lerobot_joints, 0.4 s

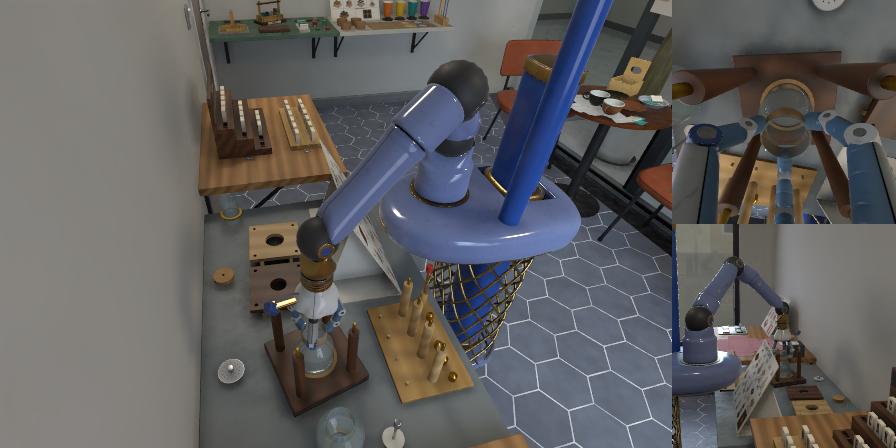R joints -62 49 -33 96 37 42 118, 459 321 131, 5 4 -100, -28 -96 -5, 45, tips 0 -29 146, 29 15 146, -26 16 146. Torso joints 587. Base. Camera 522 784 815, -17 -75 -64, -98 20 2
{"j1.pos": -62.0, "j2.pos": 48.7, "j3.pos": -32.6, "j4.pos": 96.0, "j5.pos": 36.7, "j6.pos": 42.4, "j7.pos": 117.9, "grip.pos": 32, "thumb_x.pos": 0.0, "thumb_y.pos": -29.4, "thumb_z.pos": 145.6, "index_x.pos": 28.9, "index_y.pos": 15.1, "index_z.pos": 146.0, "middle_x.pos": -25.5, "middle_y.pos": 15.7, "middle_z.pos": 145.7, "t1.pos": 587.1, "forward.pos": 0.0, "left.pos": 0.0, "turn_left.pos": 0.0}

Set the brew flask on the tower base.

{"j1.pos": -62.2, "j2.pos": 48.6, "j3.pos": -32.7, "j4.pos": 96.3, "j5.pos": 36.5, "j6.pos": 41.8, "j7.pos": 117.6, "grip.pos": 32, "thumb_x.pos": 0.0, "thumb_y.pos": -30.5, "thumb_z.pos": 145.6, "index_x.pos": 29.9, "index_y.pos": 15.4, "index_z.pos": 146.0, "middle_x.pos": -26.4, "middle_y.pos": 16.7, "middle_z.pos": 145.8, "t1.pos": 587.1, "forward.pos": 0.0, "left.pos": 0.0, "turn_left.pos": 0.0}
